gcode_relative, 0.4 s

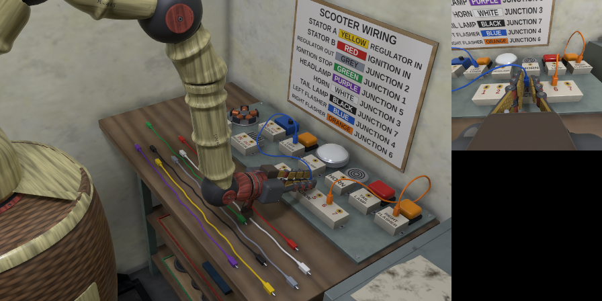R -187 -683 70, -20 -92 -33, -98 21 0, 15. Base. Camera -707 132 806, 58 -59 -56, -71 -71 0

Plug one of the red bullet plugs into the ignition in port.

G91 G1 X5.2 Y14.8 Z7.3 A1.5 B-0.8 C0.0 S26.1
